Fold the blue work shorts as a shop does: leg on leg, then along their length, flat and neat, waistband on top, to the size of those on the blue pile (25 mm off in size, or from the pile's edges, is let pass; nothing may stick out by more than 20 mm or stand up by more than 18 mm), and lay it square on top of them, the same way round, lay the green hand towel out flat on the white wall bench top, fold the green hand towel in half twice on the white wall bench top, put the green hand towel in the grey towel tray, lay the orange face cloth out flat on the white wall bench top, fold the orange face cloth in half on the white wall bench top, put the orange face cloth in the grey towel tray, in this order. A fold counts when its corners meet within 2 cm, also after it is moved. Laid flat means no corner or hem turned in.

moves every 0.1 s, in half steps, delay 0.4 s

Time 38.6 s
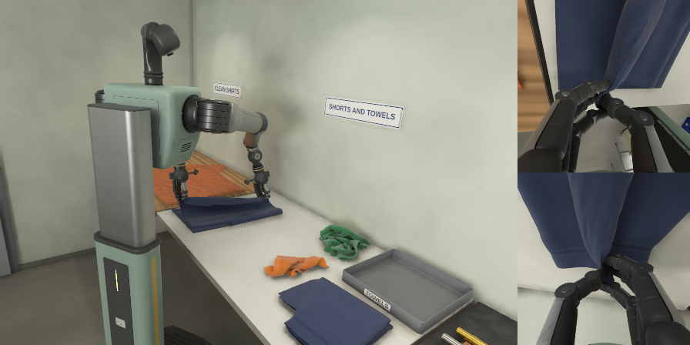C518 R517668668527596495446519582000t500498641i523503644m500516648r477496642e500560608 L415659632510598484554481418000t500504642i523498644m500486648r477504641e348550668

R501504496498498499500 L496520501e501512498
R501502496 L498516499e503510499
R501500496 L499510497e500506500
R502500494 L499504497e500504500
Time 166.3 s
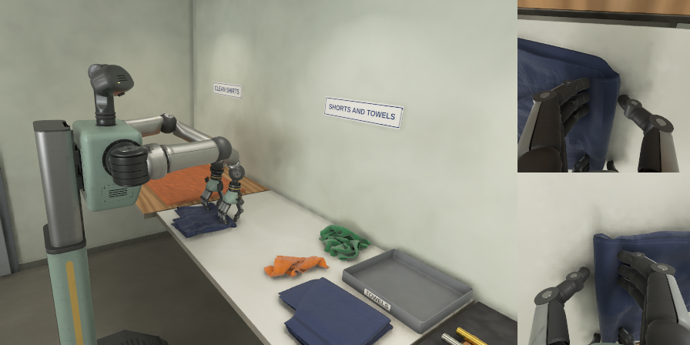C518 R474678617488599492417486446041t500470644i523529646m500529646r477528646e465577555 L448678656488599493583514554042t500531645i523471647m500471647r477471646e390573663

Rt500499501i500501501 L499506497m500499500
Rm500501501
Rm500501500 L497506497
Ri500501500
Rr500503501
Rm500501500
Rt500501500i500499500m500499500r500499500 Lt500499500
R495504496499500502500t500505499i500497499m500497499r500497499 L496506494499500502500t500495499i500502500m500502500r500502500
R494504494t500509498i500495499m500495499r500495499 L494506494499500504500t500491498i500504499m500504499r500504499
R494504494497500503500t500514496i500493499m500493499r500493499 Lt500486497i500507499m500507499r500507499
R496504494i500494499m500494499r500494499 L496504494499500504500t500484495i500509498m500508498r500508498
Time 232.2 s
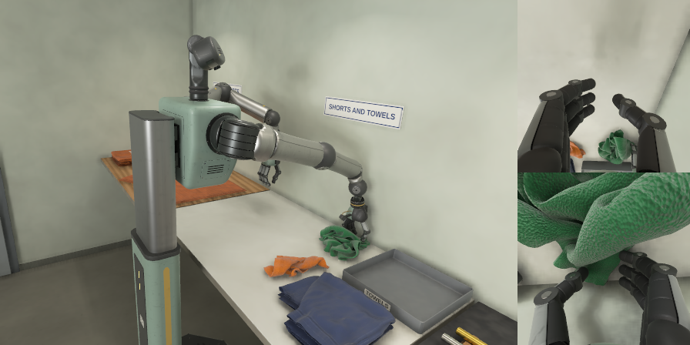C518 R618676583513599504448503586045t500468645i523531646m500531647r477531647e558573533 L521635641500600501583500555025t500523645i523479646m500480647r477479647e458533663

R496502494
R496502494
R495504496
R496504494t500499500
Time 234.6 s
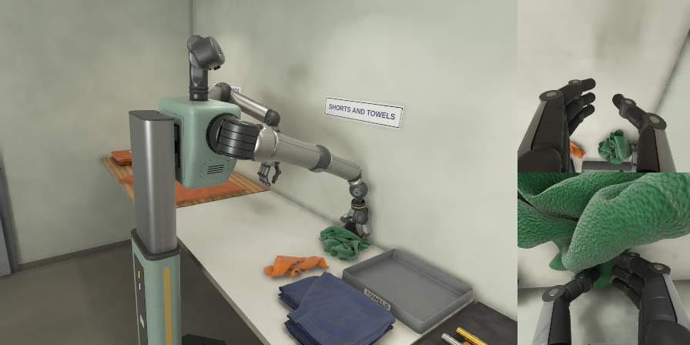C518 R619678582512599504448503586014t500487640i523519644m500519644r477519645e555577537 L521635641500600501583500555025t500523645i523479646m500480647r477479647e458533663

Ri500507503
Ri500506502
Ri500506502
R493500495i500506502
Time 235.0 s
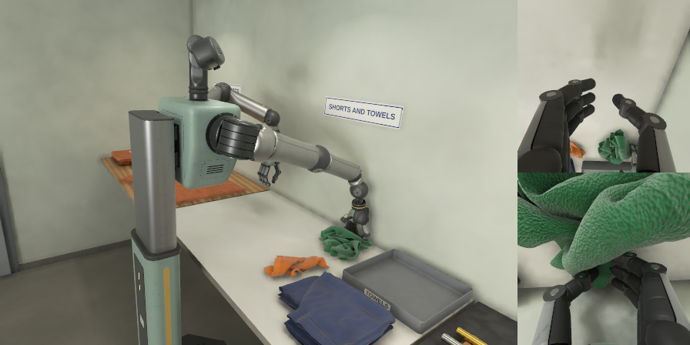C518 R619678582512599504448503586020t500482643i523518645m500519646r477519646e554577537 L521635641500600501583500555025t500523645i523479646m500480647r477479647e458533663

Rt500501500i500502501m500499500r500499500
R494500494t500503499i500499500
R494502494t500507498i500497499m500496499r500496499
R496502492t500513496i500494498m500493498r500493498
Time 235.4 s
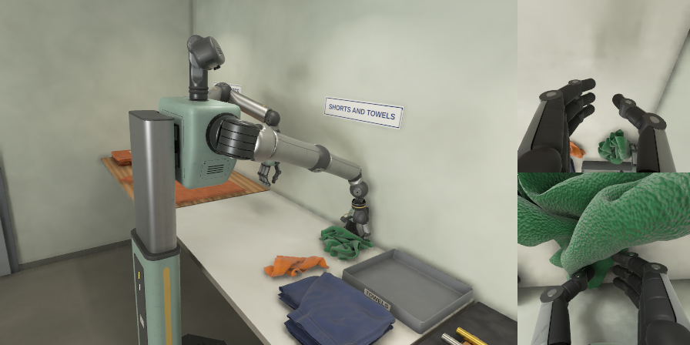C518 R619678582512599504448503586026t500477645i523520646m500521646r477521647e554577537 L521635641500600501583500555025t500523645i523479646m500480647r477479647e458533663

Rt500516494i500491498m500491497r500491497
R497500490t500514495m500492498r500492498
Rt500510496i500493499m500493499r500493499
R496500492t500491506i500504503m500504503r500504503
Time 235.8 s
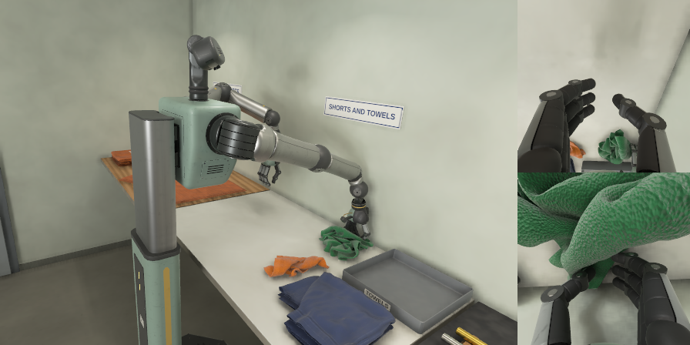C518 R619678582512599504448503586022t500480644i523519646m500520646r477520646e555577537 L521635641500600501583500555025t500523645i523479646m500480647r477479647e458533663

R496500492t500491506i500503503m500503503r500503503
Rt500496503i500502502m500501501r500501501
R496502492t500508497i500498500m500495498r500495498
Rt500512495i500496499m500492497r500492497
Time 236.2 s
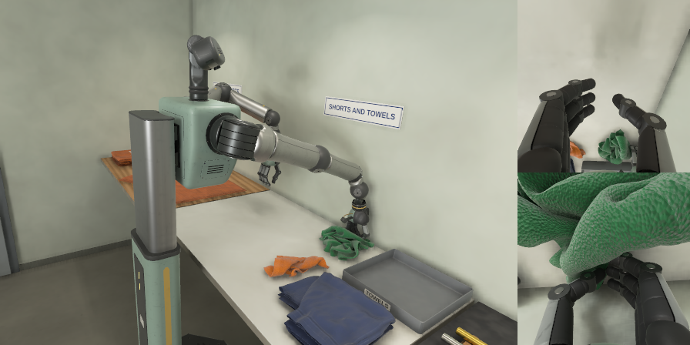C518 R620679581512599504448503586000t500495639i523510644m500510644r477510644e554577537 L521635641500600501583500555025t500523645i523479646m500480647r477479647e458533663

Rt500513494i500495499m500492497r500493497
Ri500496499r500495498
Rt500506497
R494500494t500505499i500499501m500494499r500499501
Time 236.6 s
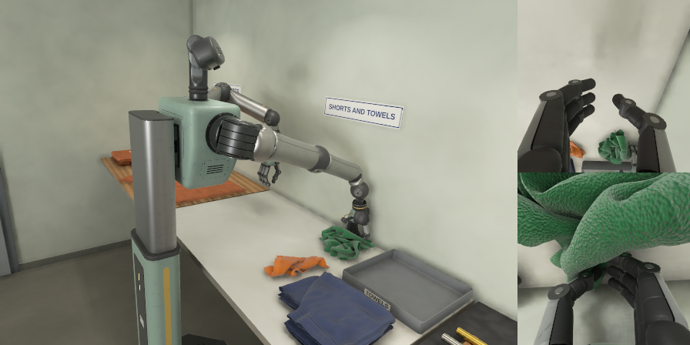C518 R620678581512599504448503586004t500490643i523510645m500512646r477512646e554578537 L521635641500600501583500555025t500523645i523479646m500480647r477479647e458533663

R494502494t500503499i500501501m500495499
Rt500503499
Rt500502500i500502502
Rt500500501m500496499r500501501
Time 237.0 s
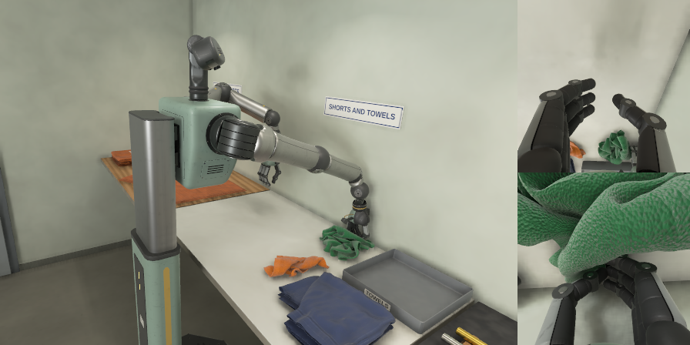C518 R620679581513599504448503586000t500497640i523505643m500510645r477505643e554578537 L521635641500600501583500555025t500523645i523479646m500480647r477479647e458533663

R496502494t500499501i500503502r500502501
Rt500499501i500504503m500497500
Rt500502499i500502502m500495499r500500501
Rt500508496i500499501m500492497r500496499
Rt500513493i500496499m500490495r500493497
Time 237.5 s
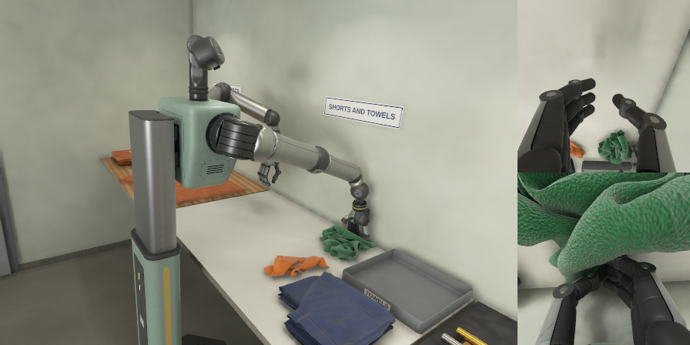C518 R620679581513599504448503586000t500496642i523504643m500510646r477505644e554578537 L521635641500600501583500555025t500523645i523479646m500480647r477479647e458533663

Rm500490496
R494502494
Rm500489496
Rr500499500
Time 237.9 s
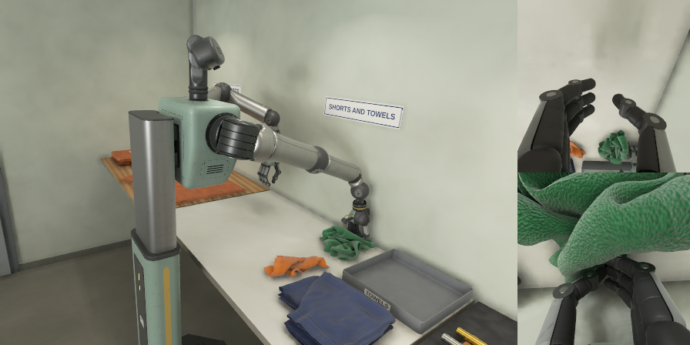C518 R620679581512599504448503586000t500496642i523504643m500509646r477505645e553578538 L521635641500600501583500555025t500523645i523479646m500480647r477479647e458533663

hold
hold
Rm500488496
hold
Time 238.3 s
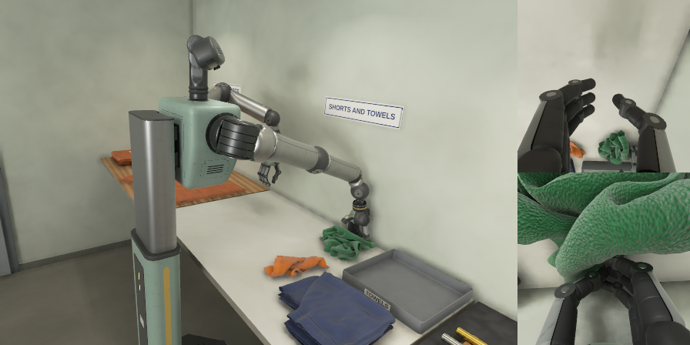C518 R620679581513599504448503586000t500499641i523500642m500510646r477499643e553578537 L521635641500600501583500555025t500523645i523479646m500480647r477479647e458533663

hold
hold
Ri500499501
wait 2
R494494494t500510495
R492488493r500499500
R491478490m500487495
R489464490t500508496m500488495r500500501
R487456489t500509495i500499500m500487495r500499500
R484460490t500510495m500486495
R488476493t500510494
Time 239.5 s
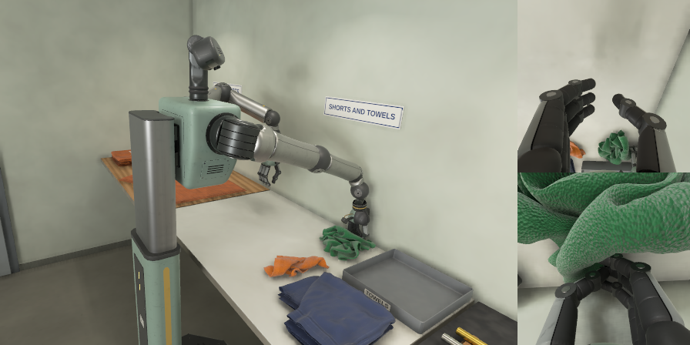C518 R620678581513599504448503586000t500500641i523499643m500511647r477499643e558575533 L521635641500600501583500555025t500523645i523479646m500480647r477479647e458533663

hold
Rt500510494i500499499m500485494r500499499
R497498497
R497496497t500503497i500504501m500491496r500504501
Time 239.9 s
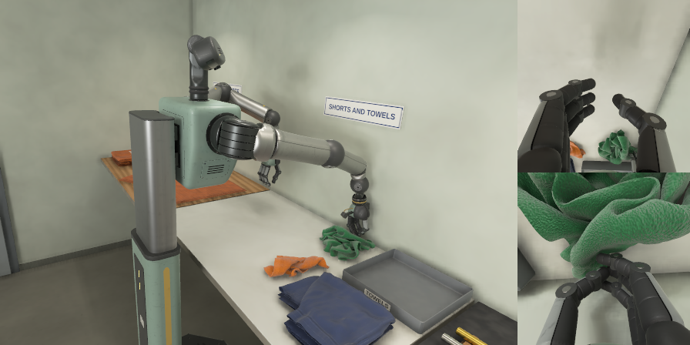C518 R618670579513599504449503586000t500500641i523499643m500511647r477498643e564569525 L521635640500600501583500555025t500523645i523479646m500480647r477479647e457533663

Rt500485502i500518504m500506499r500518504
Rt500471503i500529504m500518499r500529504
R497496497t500467503i500524503m500516500r500531503
R499496496502500501500i500519501m500518500
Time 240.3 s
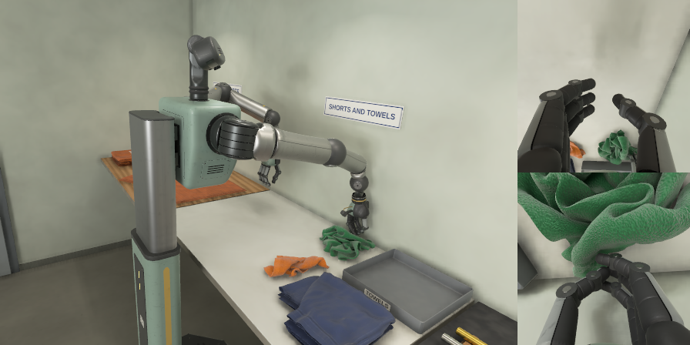C518 R618669579513599504448503586000t500500641i523498642m500511648r477497642e564568524 L521635641500600501583500555025t500523645i523479646m500480647r477479647e458533663

R499496496i500512500
R499496496
R499494496
R499494496501500503500t500500501m500501500
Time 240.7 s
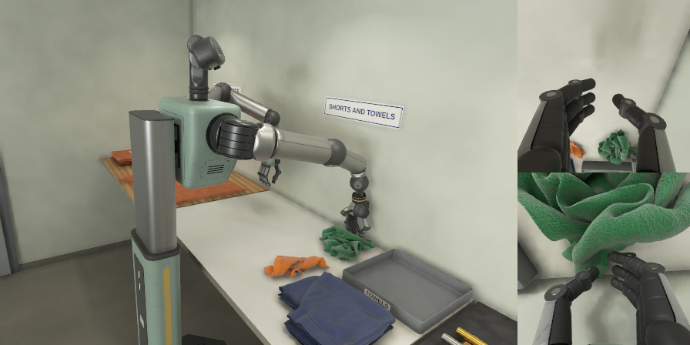C518 R618669579513599504448503586026t500479644i523521646m500523647r477522646e564568524 L521635641500600501583500555025t500523645i523479646m500480647r477479647e458533663

R499494496
R499496496m500499500
R499496496
R499494496502498501500
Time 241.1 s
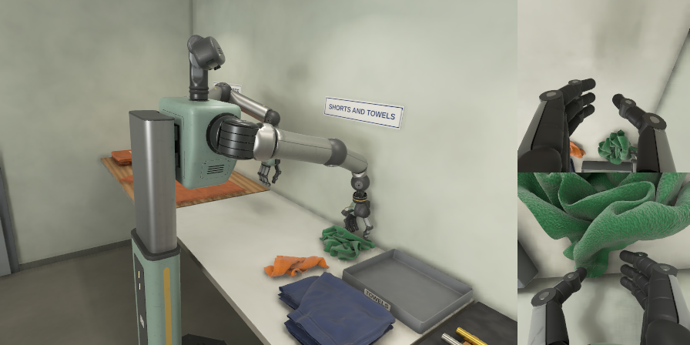C518 R619668579512599505448502586051t500465644i523532646m500534647r477533647e564568524 L521635641500600501583500555025t500523645i523479646m500480647r477479647e458533663

R499494496
hold
R498496495
hold
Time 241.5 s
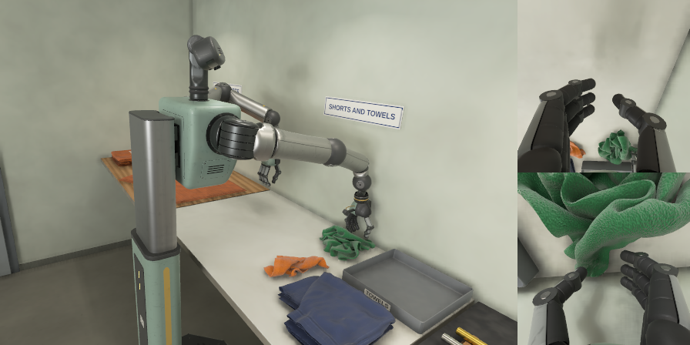C518 R619668579511599505448501586050t500466645i523533646m500533647r477533647e564567524 L521635641500600501583500555025t500523645i523479646m500480647r477479647e458533663

hold
hold
hold
hold
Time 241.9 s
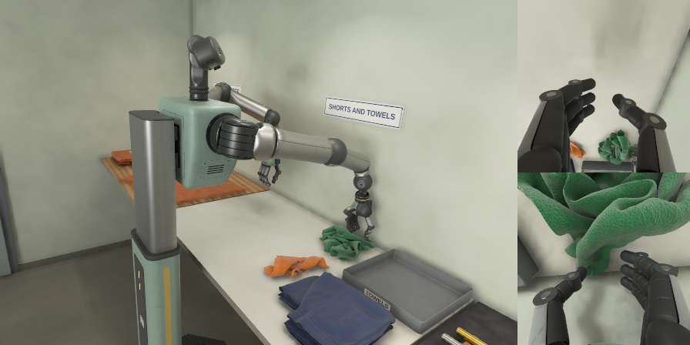C518 R620667579511599506448501585049t500466645i523533646m500533647r477533647e564567524 L521635641500600501583500555025t500523645i523479646m500480647r477479647e458533663

R495496496
hold
R496498494
R495498496
hold
Rt500502500m500499500r500499500
R497502497t500505500i500496500m500495500r500496500
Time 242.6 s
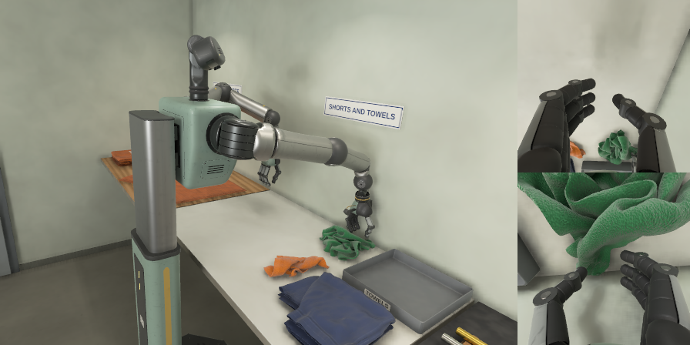C518 R620667578511599506448501585049t500466645i523533646m500533647r477533647e565567523 L521635641500600501583500555025t500523645i523479646m500480647r477479647e458533663

R497506497502502501500t500504499i500498500m500498500r500498500
R499508497t500501500i500499500
R499508497500502500500t500502500i500498500m500498500r500497500
R498510499t500505499m500497500
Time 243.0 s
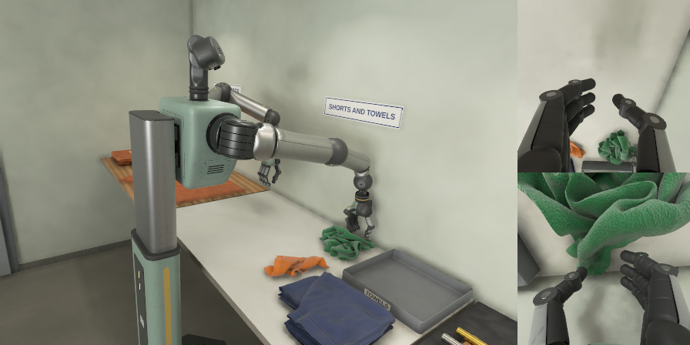C518 R620667578511599506448501585047t500467645i523532646m500532647r477532647e565567523 L521635641500600501583500555025t500523645i523479646m500480647r477479647e458533663

R497510497500502500500t500501500i500499500m500499500r500499500
R497508497i500498500m500499500r500499500
R499508496500502500500t500499500
R497508497500502500500
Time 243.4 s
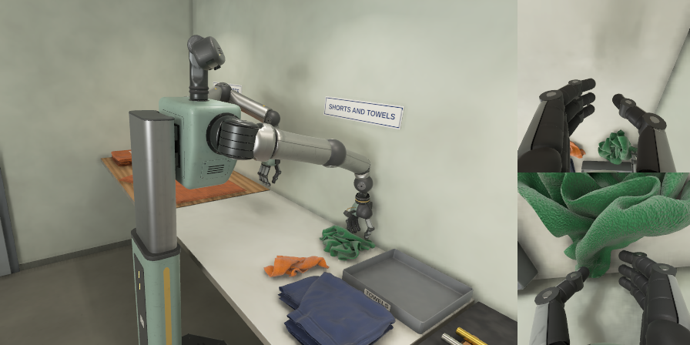C518 R620670579510599506449500586041t500470645i523530647m500529647r477529647e563569526 L521635641500600501583500555025t500523645i523479646m500480647r477479647e458533663

R496508499
R497508497500502500500
R497508497
R497508497501502498500
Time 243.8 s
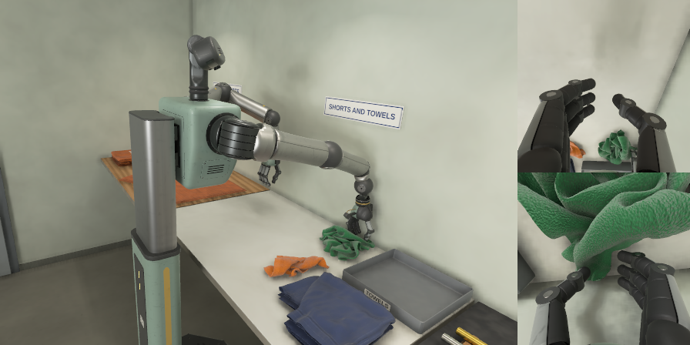C518 R621672579510599506450500587040t500471645i523528647m500528647r477529647e562571528 L521635641500600501583500555025t500523645i523479646m500480647r477479647e458533663

R498508495501502498500
R496508494500502500500
R495504496502502501500
hold
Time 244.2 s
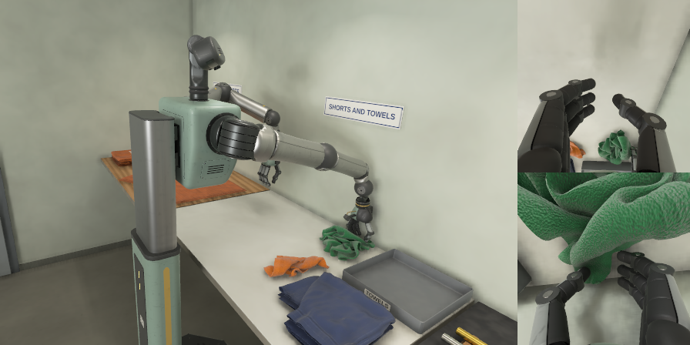C518 R621675579510599506451500587040t500470645i523528647m500528647r477528647e558574532 L521635641500600501583500555025t500523645i523479646m500480647r477479647e458533663

hold
hold
hold
hold
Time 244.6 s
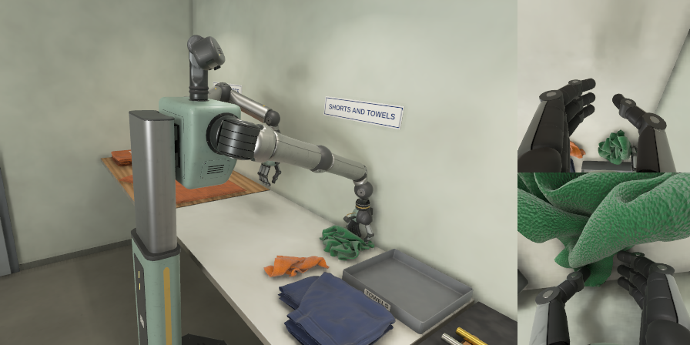C518 R622677579510599506452499588040t500471645i523528647m500528647r477528647e556577535 L521635641500600501583500555025t500523645i523479646m500480647r477479647e458533663

R493498495
R493500495
R493502495
R496502494
R495504496
R493504495
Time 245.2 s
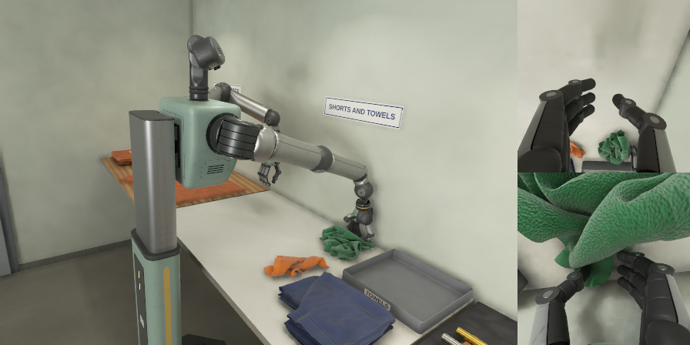C518 R622677579510599506452499588040t500471645i523528647m500528647r477528647e556577535 L521635641500600501583500555025t500523645i523479646m500480647r477479647e458533663

R494502494
hold
hold
Rt500501500i500499501m500498500r500498500
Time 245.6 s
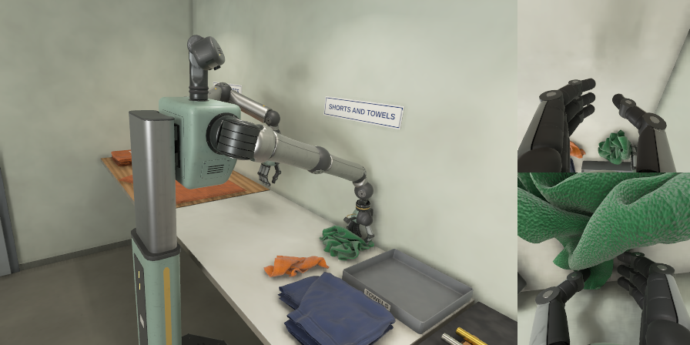C518 R622678579510599506452499588040t500471645i523528646m500528647r477528647e554578536 L521635641500600501583500555025t500523645i523479646m500480647r477479647e458533663

R493502495t500503499i500499500
R493504495t500507499i500497500m500496499r500496499
R493504495t500512497i500495499m500494498r500494498
R493504495t500515496i500492499m500492498r500492498
Rt500514496i500492499m500492499r500492499
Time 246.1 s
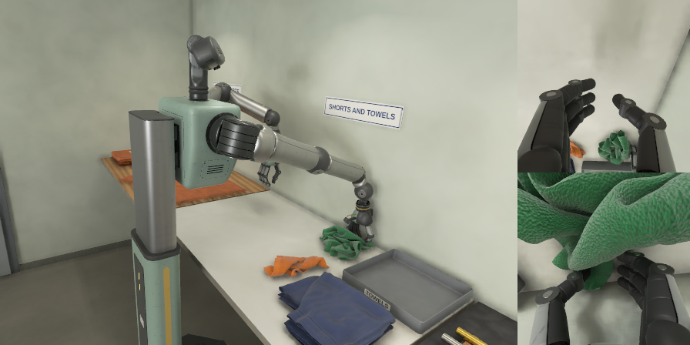C518 R622678579510599507452499588039t500471645i523527646m500527647r477528647e554579536 L521635641500600501583500555025t500523645i523479646m500480647r477479647e458533663

R495504496i500493499m500494499
R495504496t500504500i500495500m500496500r500496500
R493504495t500500501
R493504495t500497502i500499502m500499501r500499501
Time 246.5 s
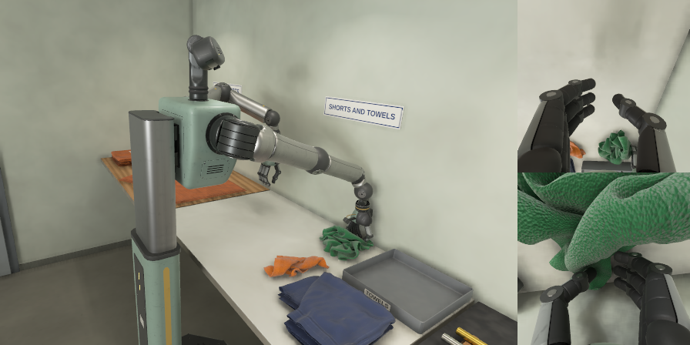C518 R622678580510599507452499588020t500483642i523522645m500521645r477521645e554579537 L521635641500600501583500555025t500523645i523479646m500480647r477479647e458533663

Rt500491504i500504503m500503502r500503502
R494506494i500504503
R493506495t500495503m500501501r500501501
Rt500499501
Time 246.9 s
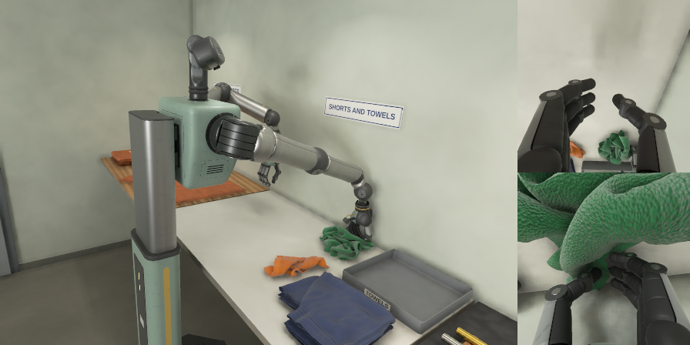C518 R621679581510599507452499588011t500488641i523516644m500516645r477516645e553579537 L521635641500600501583500555025t500523645i523479646m500480647r477479647e458533663

Rt500504499i500502502m500497499r500497499
R493506495t500509497i500500501m500495498r500495498
R492506497t500511496i500498500m500494498r500494498
hold
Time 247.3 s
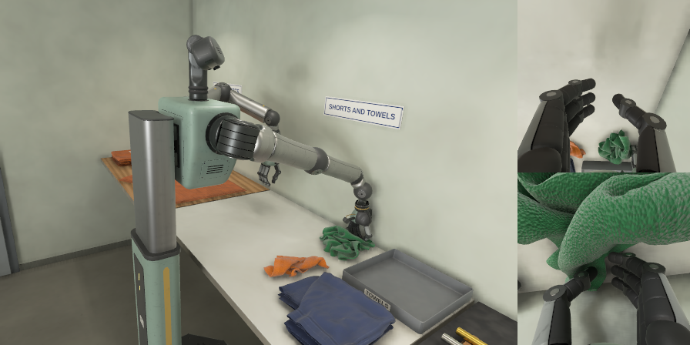C518 R621679581510599507452499588019t500481645i523515644m500518647r477519647e553579538 L521635641500600501583500555025t500523645i523479646m500480647r477479647e458533663

Rt500504499i500500501
Rt500501500i500501502m500499500r500499500
Rt500498502m500500501r500500501
Rt500497502i500503502r500501501
